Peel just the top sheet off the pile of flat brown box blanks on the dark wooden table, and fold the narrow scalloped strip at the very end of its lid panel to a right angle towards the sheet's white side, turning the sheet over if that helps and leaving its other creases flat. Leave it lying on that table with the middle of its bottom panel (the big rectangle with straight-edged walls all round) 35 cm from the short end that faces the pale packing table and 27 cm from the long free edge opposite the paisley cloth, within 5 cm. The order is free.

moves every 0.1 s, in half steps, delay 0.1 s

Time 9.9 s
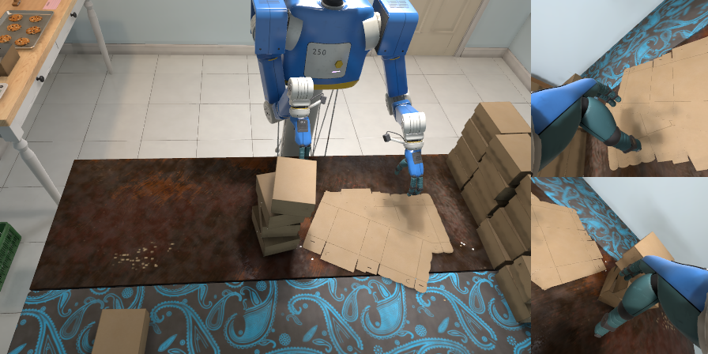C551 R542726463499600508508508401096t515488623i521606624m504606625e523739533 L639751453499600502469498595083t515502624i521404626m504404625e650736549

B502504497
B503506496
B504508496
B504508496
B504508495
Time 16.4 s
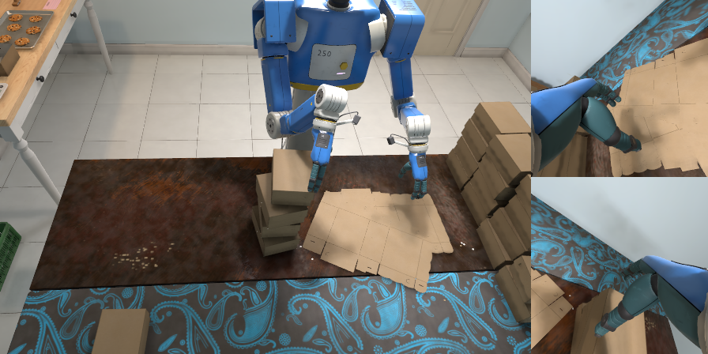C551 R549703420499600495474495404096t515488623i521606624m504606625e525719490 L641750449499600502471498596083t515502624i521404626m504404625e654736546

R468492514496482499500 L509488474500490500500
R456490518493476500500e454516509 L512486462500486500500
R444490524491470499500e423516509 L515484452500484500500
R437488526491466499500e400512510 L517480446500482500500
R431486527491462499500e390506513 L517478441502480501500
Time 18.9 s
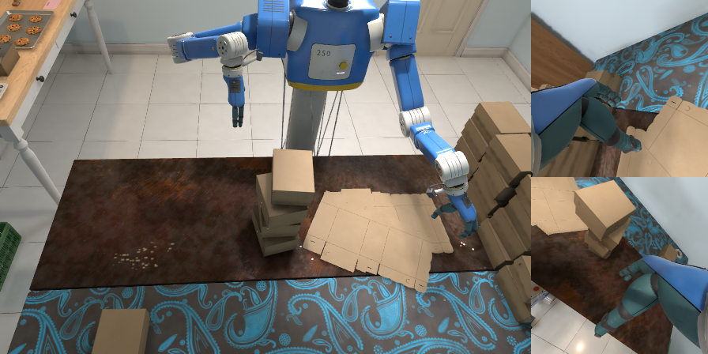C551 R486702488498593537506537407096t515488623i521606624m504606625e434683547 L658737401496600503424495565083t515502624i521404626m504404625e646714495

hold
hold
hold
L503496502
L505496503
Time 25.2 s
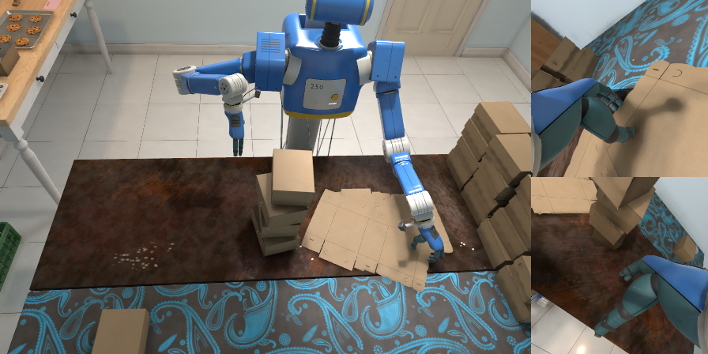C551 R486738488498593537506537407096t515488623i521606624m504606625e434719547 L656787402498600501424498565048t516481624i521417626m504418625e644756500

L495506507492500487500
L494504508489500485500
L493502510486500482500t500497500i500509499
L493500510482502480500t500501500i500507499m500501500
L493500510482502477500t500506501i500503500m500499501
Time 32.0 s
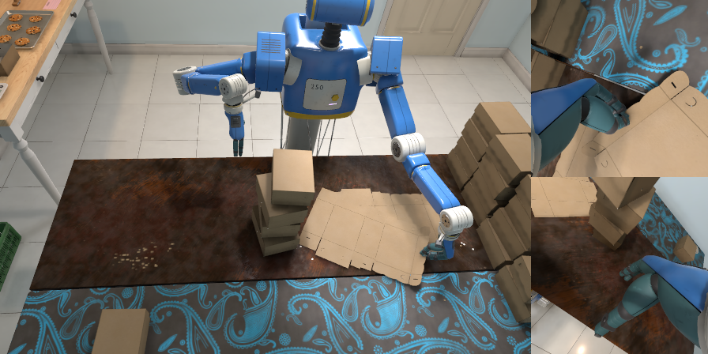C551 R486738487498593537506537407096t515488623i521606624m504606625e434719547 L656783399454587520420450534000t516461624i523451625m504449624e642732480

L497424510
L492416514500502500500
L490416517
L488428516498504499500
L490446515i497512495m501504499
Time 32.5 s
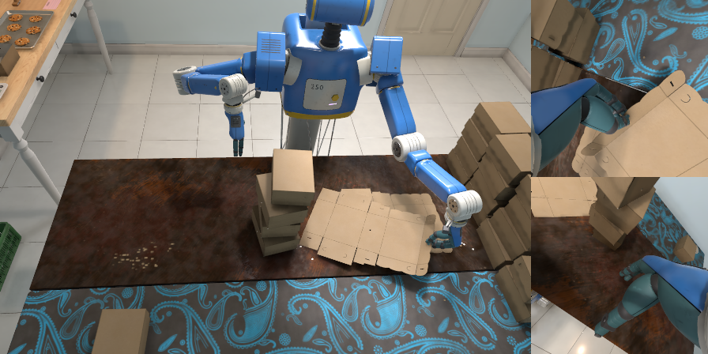C551 R486738487498593537506537407096t515488623i521606624m504606625e434719547 L655764401455587520420450535000t516461624i523451625m504450624e643732480

L490460515
L491460513500502500500e514492500
L490456510498502499500e559478510
L487446515498502499500e604454520
L484436526500504500500e613432521
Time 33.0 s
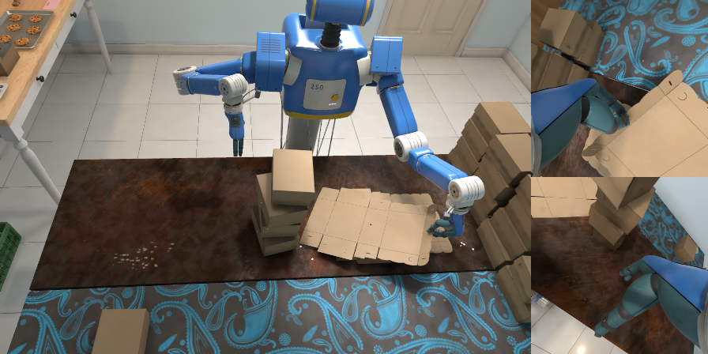C551 R486738487498593537506537407096t515488623i521606624m504606625e434719547 L652753404456588520420452537000t515461624i520451625m505450624e647730481

L481424530500504500500e593420517
L474412533500504500500e572410512
L468402534500504497500e556404511
L467394536498508496500e543400509
L466396537496510495500e533402512
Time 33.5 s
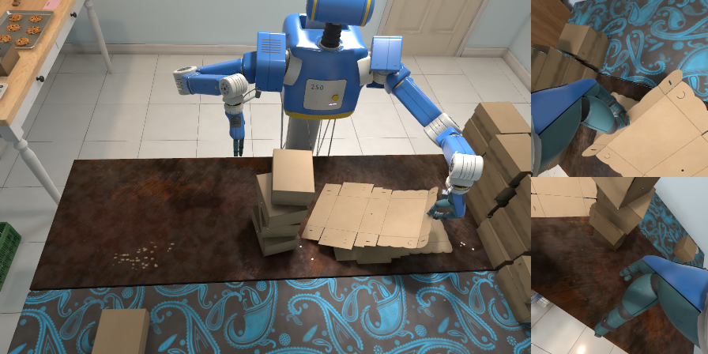C551 R486738487498593537506537407096t515488623i521606624m504606625e434719547 L646734411460589521420455540000t515461624i520451625m505450624e669711485

L464396541494512491500e526404511
L463398542493512490500e516404512
L461398541491514489500e510406514
L461396541490516486500e502406514
L461400544490518486500e499404519
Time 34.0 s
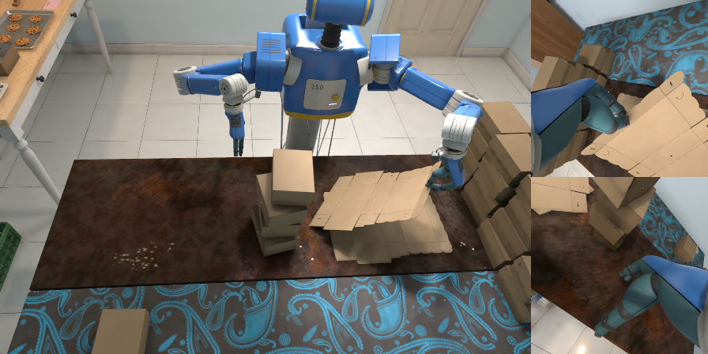C551 R486738487498593537506537407096t515488623i521606624m504606625e434719547 L637710420469593519421464550000t515461624i520451625m505450624e675687489

L466406544492520487500e499406526
L472414549491524489500e503416534
L477420550488528489500e505424541
L482428553488530489500e509434546
L486432554488532489500e511440550
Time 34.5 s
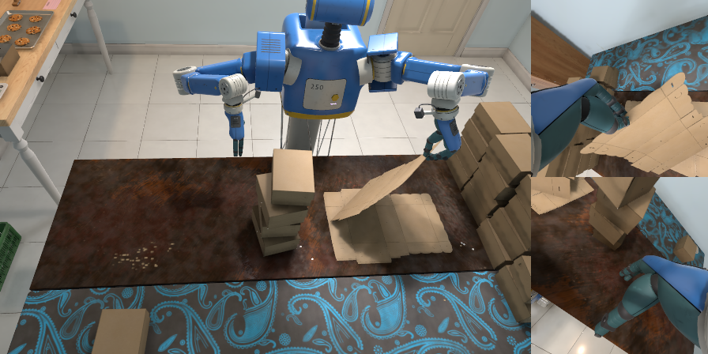C551 R486738487498593537506537407096t515488623i521606624m504606625e434719547 L630688431484598514429479567000t515461624i520451625m505450624e676665496

L489442556491534491500e515448555
L492454556492536494500t502481492i500510495e520460558
L497470557493538495500e527480556
L501484557494538498500
L504492560496538499500
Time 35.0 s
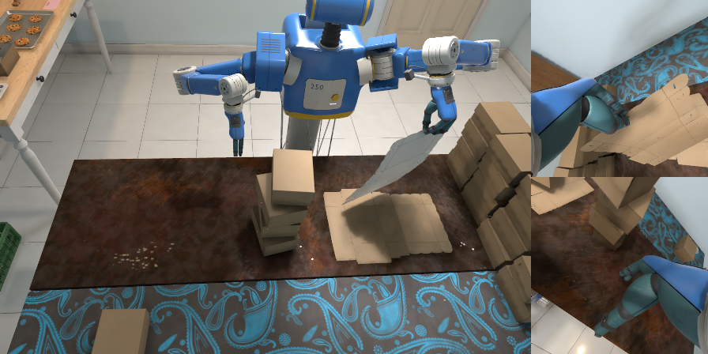C551 R486738488498593537506537407096t515488623i521606624m504606625e434719547 L627675445495599509451490587000t515461624i522452624m505450624e681654510

L504496560497538500500
L504496560498538499500
L504496557498536499500
L504496552497534500500
L505498545497530500500
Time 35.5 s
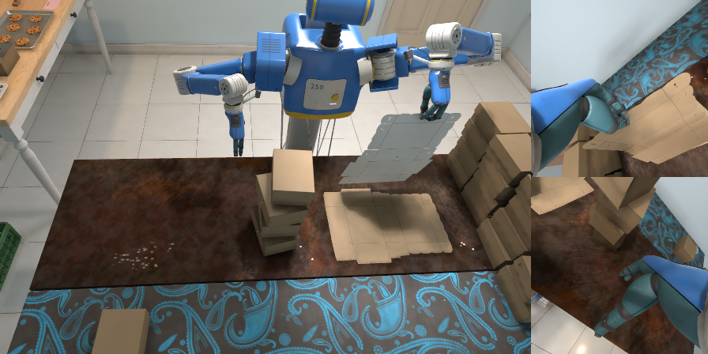C551 R486738488498593537506537407096t515488623i521606624m504606625e434719547 L628674460499600506485494599000t515461624i522452624m505449625e691657525

L503498534498520499500
L502498521500512500500
L500496510
L500498503502502501500
Lt503481492i498509496
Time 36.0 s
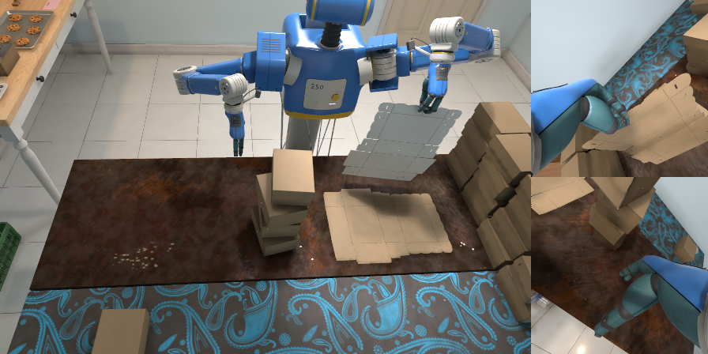C551 R486738488498593537506537407096t515488623i521606624m504606625e434719547 L629674466500600505499495600000t515461624i522452624m505449625e693659530

L500498503
hold
L500496503 B499499500
B497495500
B495490500
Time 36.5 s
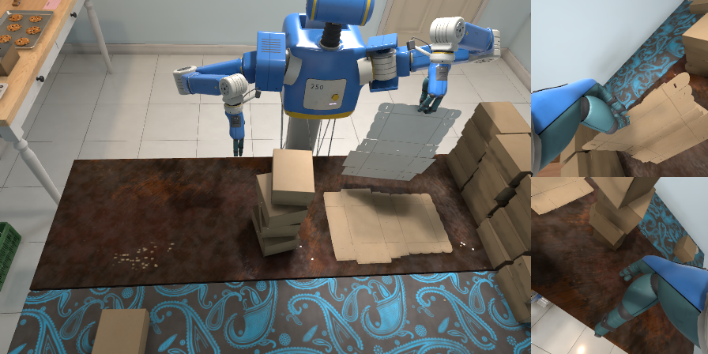C551 R486738488498593537506537407096t515488623i521606624m504606625e434719547 L629674466500600506499494600000t515461624i522451625m505449625e693659530

R495498504500500500500 B492484500
B489479500
B486474500
R493500503 B483469500
B480464500
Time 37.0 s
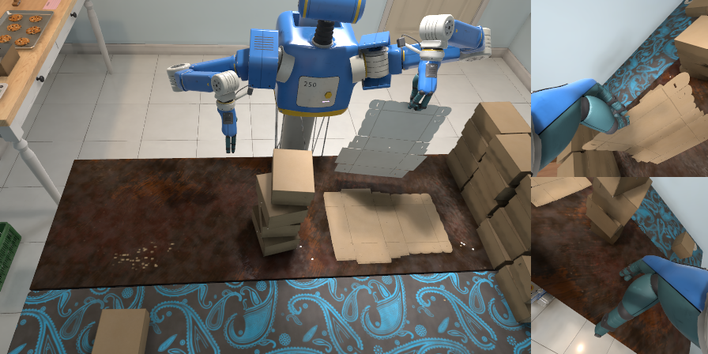C551 R478738492498593537506538408096t515488623i521606624m504606625e425719551 L620675470499600506499494600000t515461624i522451625m505449625e683659534

B478459501
B476456501
B474452500
B472448500
B470444500
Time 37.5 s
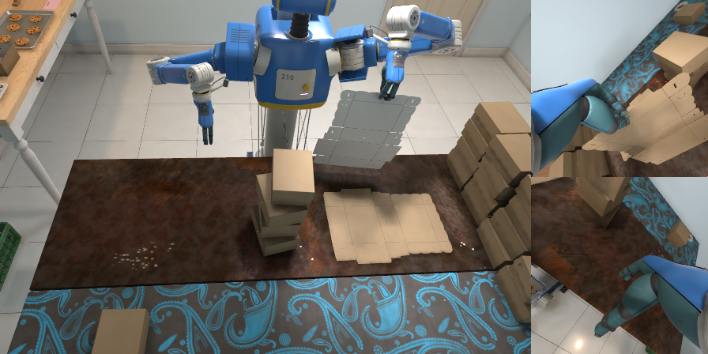C551 R455738502498593537506538407096t515488623i521606624m504606625e402719561 L598674480500600506499494600000t515461624i522451625m505449625e661659545

B469441501
B467439501
B466437501
Lt504481492m500505497 B465435500
B464433500
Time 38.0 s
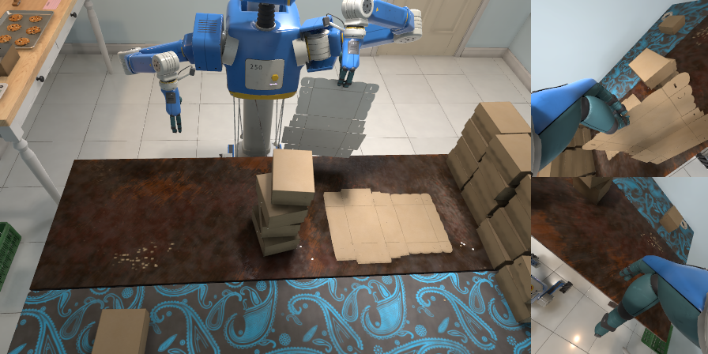C551 R424738516498593537506538408096t515488623i521606624m504606625e371719575 L566674495500600506499494600000t515461624i522451625m505449625e630659560

B464432500
B463432501
B464432501
B464433500
B464433500
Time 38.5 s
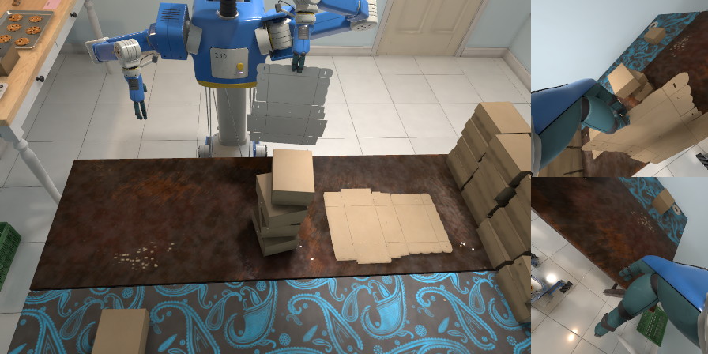C551 R383738534498593537506537407096t515488623i521606624m504606625e327719595 L526674514500600506498494600000t516461624i522451625m505450624e586659580

B465435501
B466436501
B467438500
B467440500
B469444500
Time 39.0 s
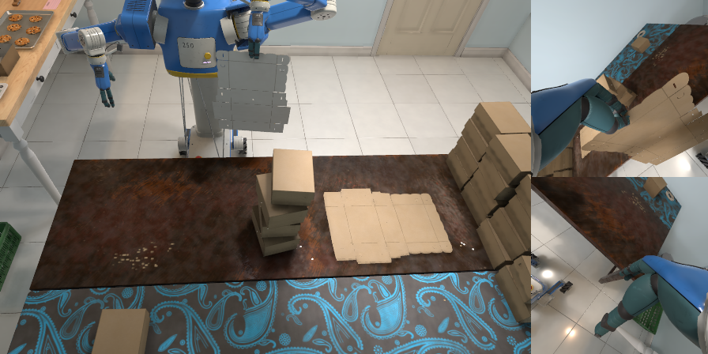C551 R352738549498593537507537408096t515488623i521606624m504606625e299719607 L494674528500600506498494600000t516461624i522451625m505450624e558659593

B471447500
R506496502 B473449501
B475453501
B477458500
B479462500
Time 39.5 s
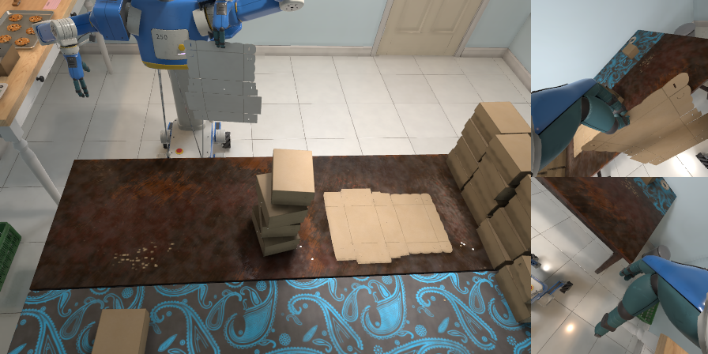C551 R321738563498593537507537408096t515488623i521606624m504606625e266719622 L463674542500600506498494600000t516461624i522451625m505450624e525659608

B482467500
B485471500
B488476500
B490481500
B493487500
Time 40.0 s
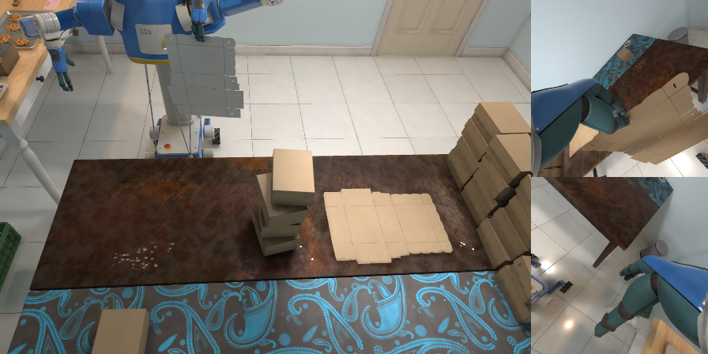C551 R305738570498593537507537407096t515488623i521606624m504606625e251719629 L447674549500600506498494600000t516461624i522451625m505450624e510659615

B496492500
hold
hold
hold
hold
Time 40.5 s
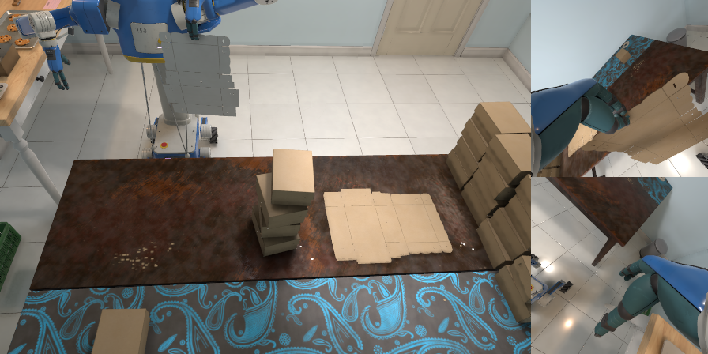C551 R302738571498593537507537408096t515488623i521606624m504606625e249719629 L445674551500600506498494600000t516461624i522451625m505450624e508659616

hold
hold
hold
hold
hold
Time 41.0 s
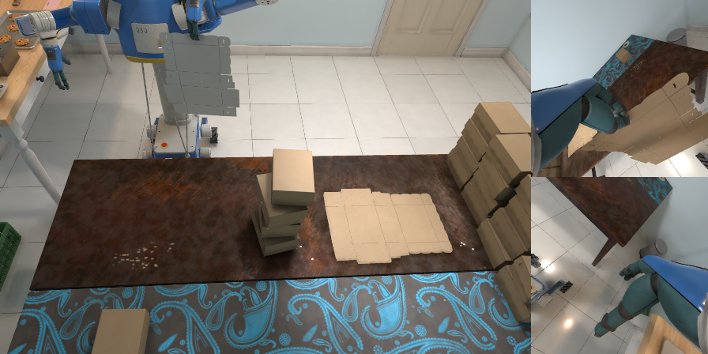C551 R302738571498593537507537408096t515488623i521606624m504606625e249719630 L445674551500600506498494600000t516461624i522451625m505450624e508659615

L494498481497500500500
L485500455493498500500
L473504424488498499500
L466504402483498500500
L462504392480498500500
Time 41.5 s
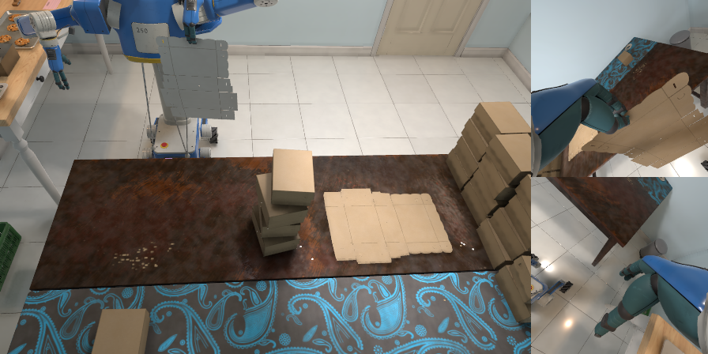C551 R302738571498593537507537407096t515488623i521606624m504606625e249719630 L442675542500600502497498600000t516461624i522451625m505450624e506658609

L463504390480496500500
L463504390481496499500e459500429
L465504391481496499500e459502434
L462502392478498499500e456506434
L463504390478498499500e453510435
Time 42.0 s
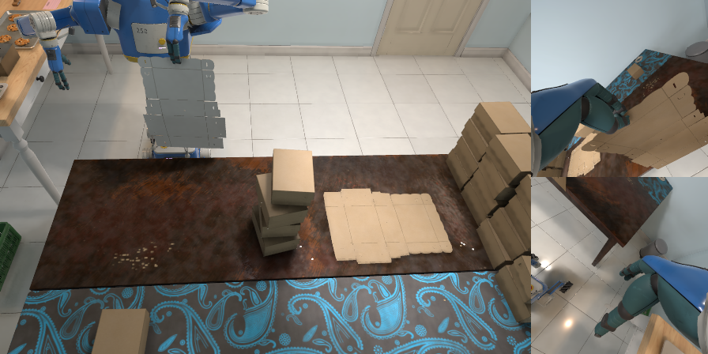C551 R302738571498593537507537407096t515488623i521606624m504606625e249719630 L431676511500599485494515599000t516461624i522451625m505450624e494659587

L463504390478498499500e449512437
L464504388480496500500e444512438
L463504390480496500500e440514440
L463504390478496499500e435512444
L463502390478498499500
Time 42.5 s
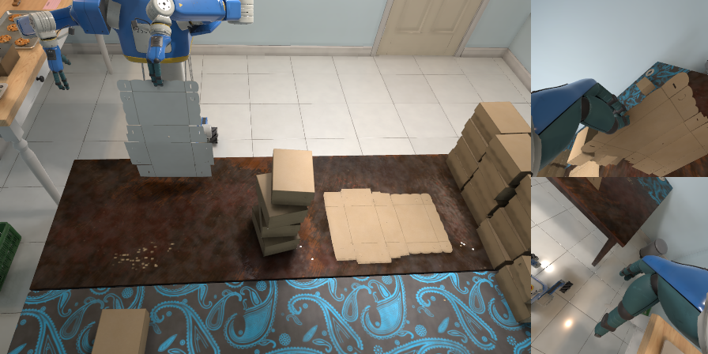C551 R302738571498593537507537408096t515488623i521606624m504606625e249719630 L421678482501595470492530595000t516461624i522451625m505450624e479662572

L465502391478498499500
L466502390480498500500
L466504390480496500500
L467506395480496500500
L466506410480498500500
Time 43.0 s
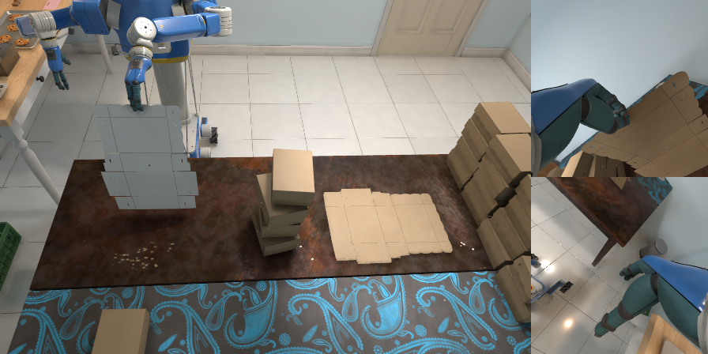C551 R302738571498593537507537408096t515488623i521606624m504606625e249719630 L411680453502589455489545589000t516461624i522451625m505449624e457668560

L474512467484498498500e463514486
L483516527e523502506
L494516581e568492522
L498516606500500503500e575492526
L495520617508500503500e570488530
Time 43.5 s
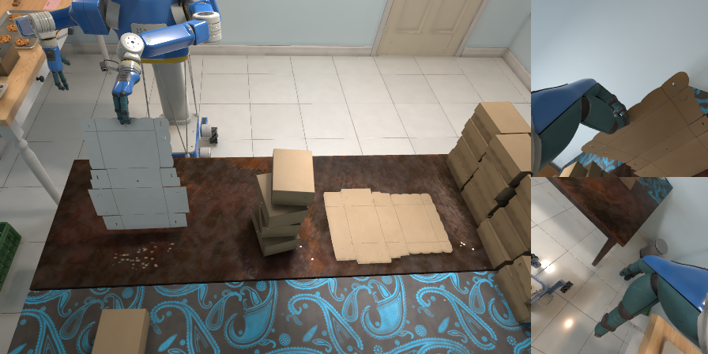C551 R302738571498593537507538408096t515488623i521606624m504606625e249719630 L405684454503585448489552584000t516461624i522451625m505449624e463668561

L492522615513500502500
L490526613514500500500
L490530613
L492538615500500500500e543500523
L492544615490500500500e539506521
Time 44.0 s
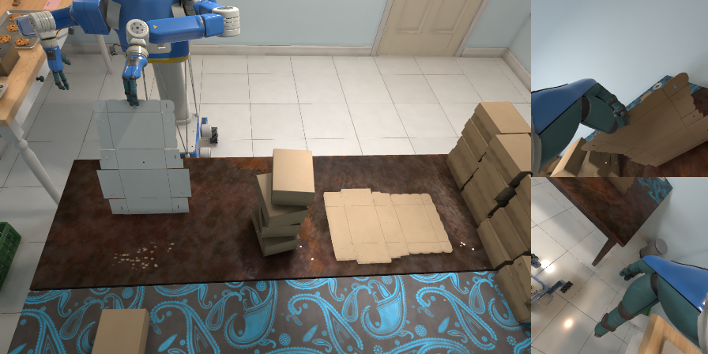C551 R302738571498593537507538408096t515488623i521606624m504606625e249719630 L403692483502588453488546588000t516460624i522451625m505449624e476667567

L494550611481500499500e531514515
L494556609475500497500e523524506
L493564606471498496500e509532494
L492568600468498497500e491540481
L493574596468500497500e475550473
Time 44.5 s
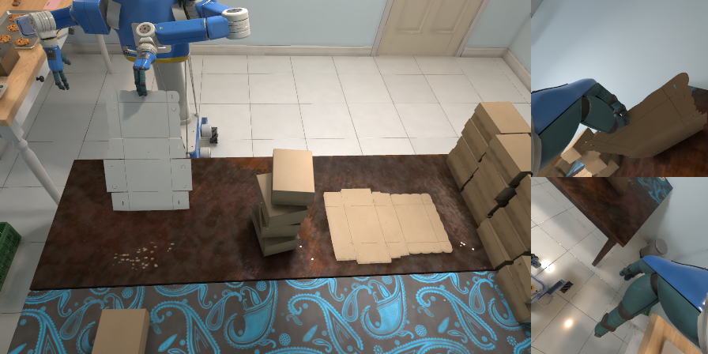C551 R302738571498593537507537408096t515488623i521606624m504606625e249719630 L402704507503579438489561578000t516460624i522451625m505449624e481671569

L492576590468500497500e467560464
L496556564477500498500e466550471
L499534536486500500500
L500520520491498499500
L500520517494498498500e490540490
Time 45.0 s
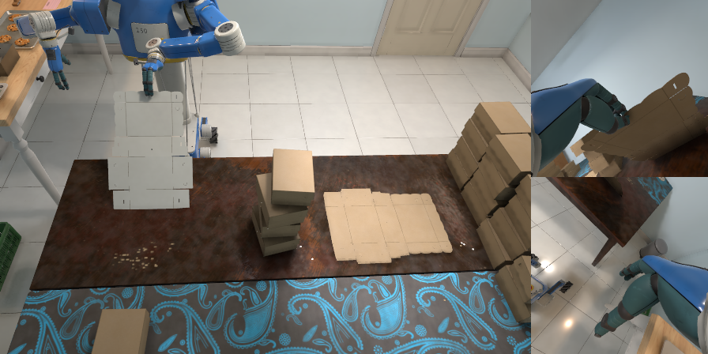C551 R302738571498593537507537408096t515488623i521606624m504606625e249719630 L401719524504563422490578562000t516460624i522451625m505449624e475682563

L493522520494502498500e499570494
L486522520494506501500t504480492i497511496m500505498e519636511
L497518518493502500500e531690536
L514516515491496499500e525662545
L516516516488494499500e510596531
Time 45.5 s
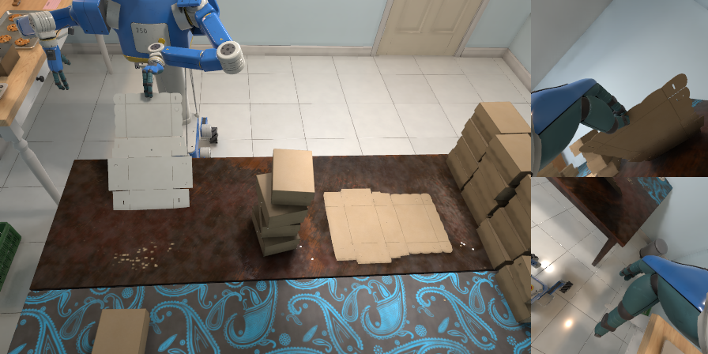C551 R302738571498593537507537408096t515488623i521606624m504606625e249719630 L399724528503558419491581558000t516460624i520450625m505449625e478716567

L504530522484498498500i500510496e500564524
L497566535475500497500e497594542
L497600539467500498500e500626569
L500614532461500499500e502628587
L502618518460500498500e499614595
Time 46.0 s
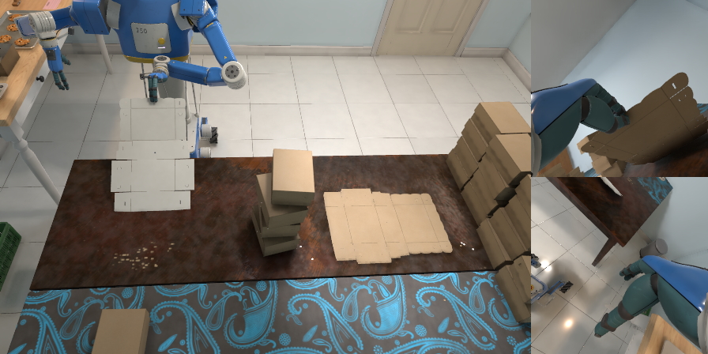C551 R302738571498593537507537408096t515488623i521606624m504606625e249719630 L400739535506541409491591541000t516460624i521450625m505449625e478740580

L501618506459502495500e490600593
L501618491461502497500e477588587
L502614480463500496500e460572563
L504610471468500497500e445552532
L504598466470500498500e437542516
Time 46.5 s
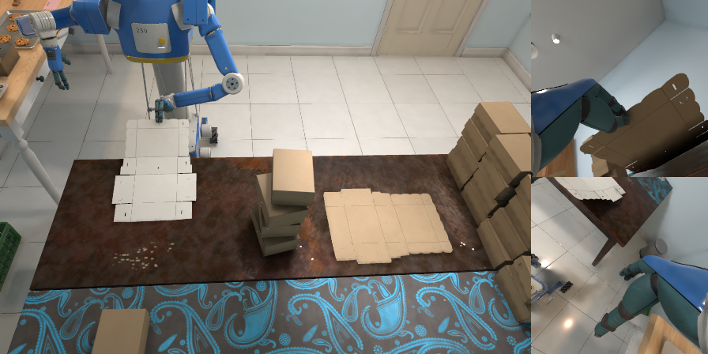C551 R302738571498593537507537407096t515488623i521606624m504606625e249719630 L400766534506512401493599511000t516460624i521450625m505449625e474759597

L506586465474500499500e429536513
L507578466477500498500e423532509
L506564470481500499500e421526508
L505552476487500498500e429520506
L503534485493500500500
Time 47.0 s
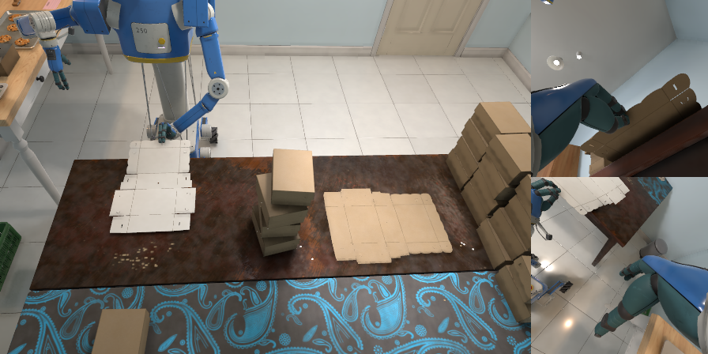C551 R302738571498593537507537408096t515488623i521606624m504606625e249719630 L401788525506487401495599487000t516460624i521450625m505449625e452769601

L503516492
Lt503481492i499511495
hold
hold
L503494500507498500500
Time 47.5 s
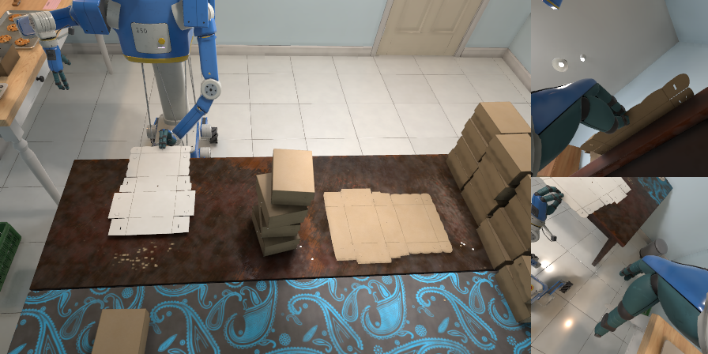C551 R302738571498593537507537408096t515488623i521606624m504606625e249719630 L401791523506485401495599485000t516460624i520450625m505449625e449769601

L504490498516500502500
L502486497526500501500
L503484495532500503500
L502482494537500504500
L502482494539500503500
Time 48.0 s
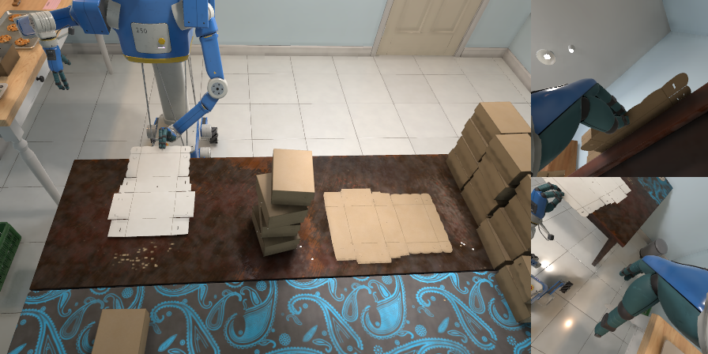C551 R302738571498593537507537408096t515488623i521606624m504606625e249719630 L401790522506504400494600504000t516460624i520450625m505449625e460768603

L502480494538500502500
L503480492538500502500
L503482492537500504500
L503482492537500504500
L503482490537500504500
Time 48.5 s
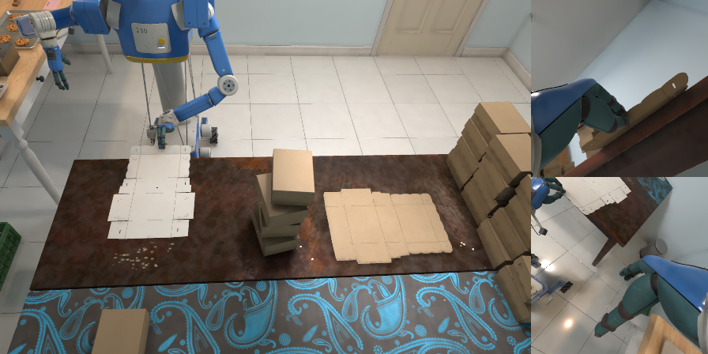C551 R302738571498593537507537408096t515488623i521606624m504606625e249719630 L401787520506537407492593537000t516460624i520450625m505449625e470765606

L502484487539502503500e520488492
L502484484539500503500e516486487
L503484482537500504500e510486483
L504486481537500504500e507486480
L504488481539500503500e505484476
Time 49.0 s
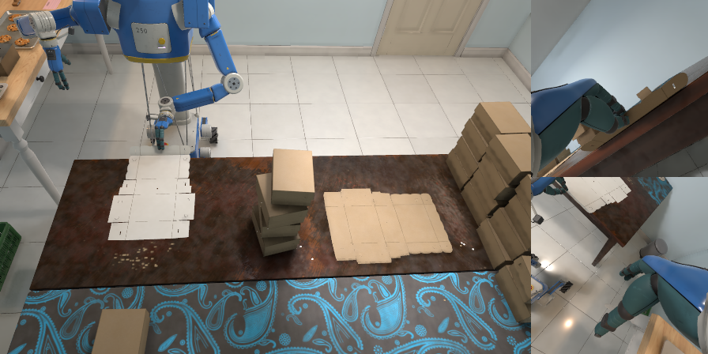C551 R302738571498593537507537408096t515488623i521606624m504606625e249719630 L401785516505565424490576565000t516460624i520450625m505449625e473762603

L502486480539500503500e501484471
L502486480538500505500e497482466
L502488480537500504500e497480463
L503490478538500502500
L505492476539500503500
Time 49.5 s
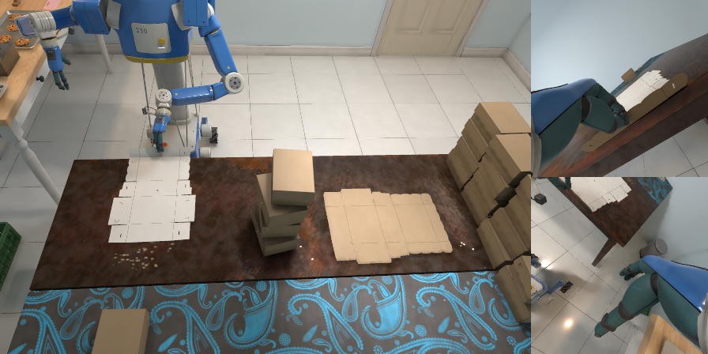C551 R302738571498593537507537408096t515488623i521606624m504606625e249719630 L402783512503585447489553584000t516460624i520450625m505449625e473759597

L504492473539500503500
L504494473539500503500
L504494471539500503500t502482492i500510496
L504496471538500505500
L504494473537500504500
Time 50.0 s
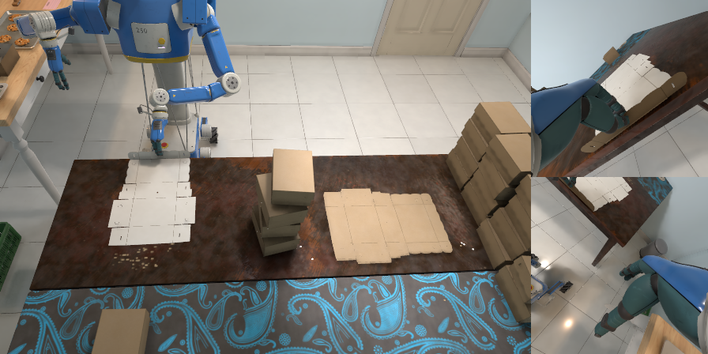C551 R302738571498593537507537408096t515488623i521606624m504606625e249719630 L402783506501598482488518598000t516460624i521450625m505449625e468751584

L502496480530500502500
L503496485520500502500e485478470
L501496491512500501500
hold
L500496503
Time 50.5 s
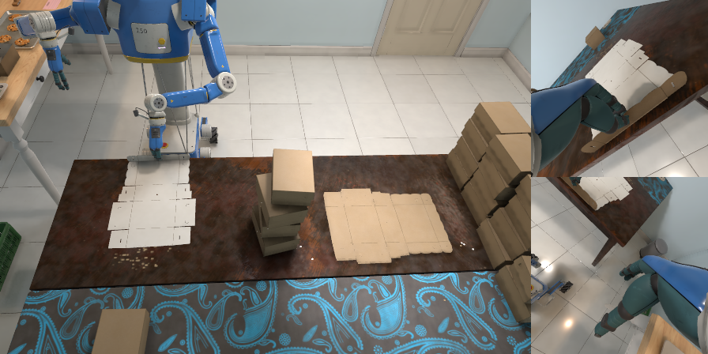C551 R302738571498593537507537408096t515488623i521606624m504606625e249719630 L402783502500600502488498599000t516460623i522450625m505449625e465747578

hold
hold
Lt501491497i499505498m500503499
Lt501500500i500501500m500501500
Lt500502500i500498500m500498500
Lt500504500i500495500m500496500
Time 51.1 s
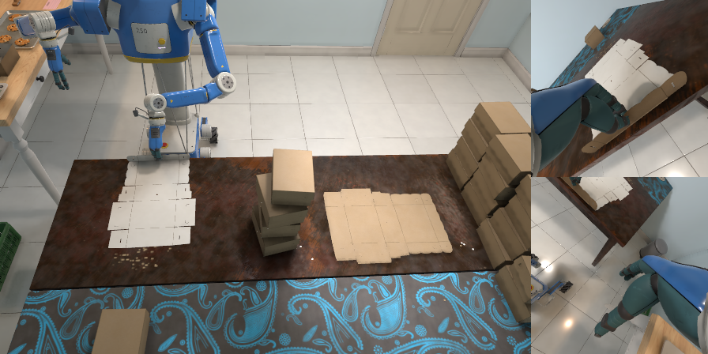C551 R302738571498593537507537408096t515488623i521606624m504606625e249719630 L402783502500600502488498599000t516462624i522449626m505449625e465747578

Lt500510500i501486500m500488500
Lt500524500i500471498m500482500
Lt500520500i500474498m500479500
Lt499512500i499484499m499485500
Li499496500
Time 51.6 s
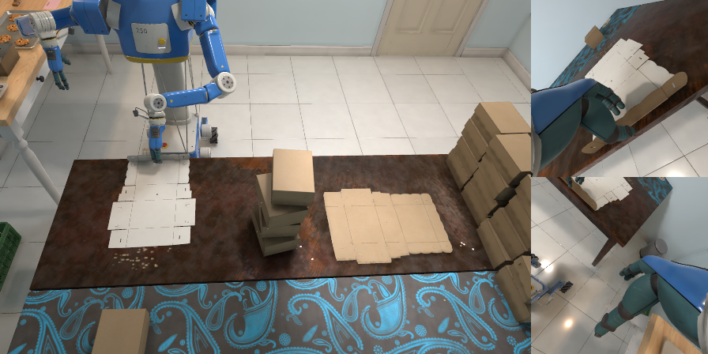C551 R302738571498593537507537408096t515488623i521606624m504606625e249719630 L402783502500600502488498599042t516483624i522423625m505428625e465747578

hold
Li500501500m500499500
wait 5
L502496501
L502492501
L502480501
L502464501
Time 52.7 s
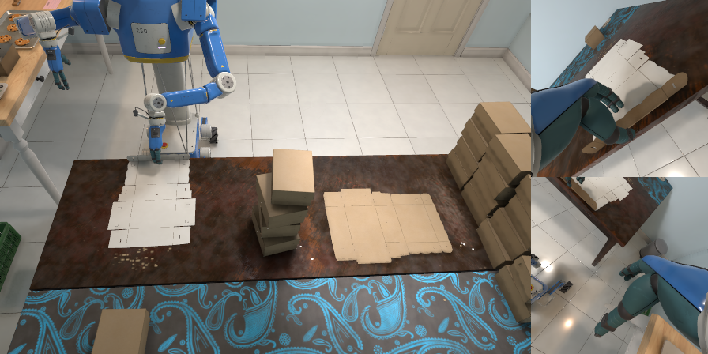C551 R302738571498593537507537408096t515488623i521606624m504606625e249719630 L402782502500600502488498599046t515484624i521422625m504423625e465747578

L502450504
L501442506
L501434513
L500424520
L499418526
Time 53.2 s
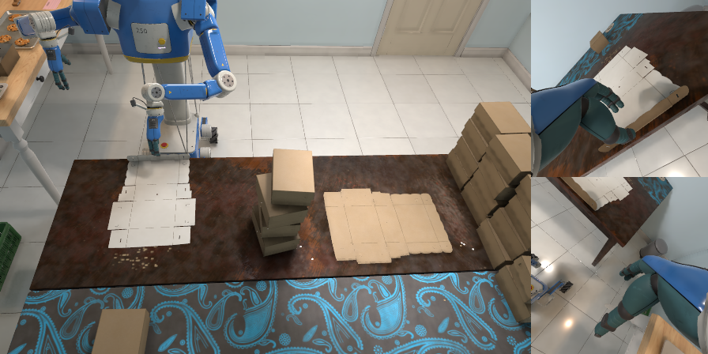C551 R302738571498593537507537408096t515488623i521606624m504606625e249719630 L402769503500600502488498599046t515484624i521422625m504423625e465744575

L499416529e504470481
L500424527
L500440520
L501460513
L500480507
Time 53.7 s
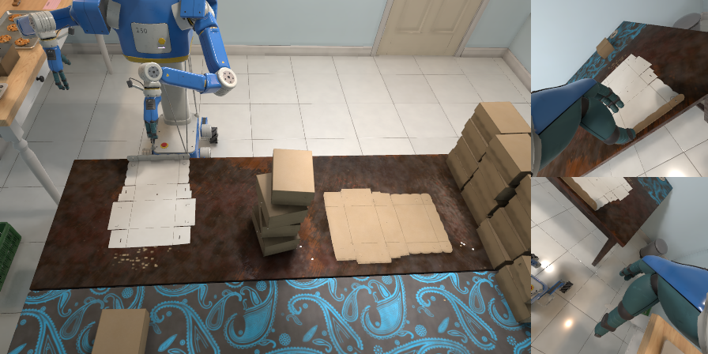C551 R302738571498593537507537408096t515488623i521606624m504606625e249719630 L402751509500600502488498599046t515484624i521423625m504423625e466738571

hold
hold
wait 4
L500498500
hold
L502496501
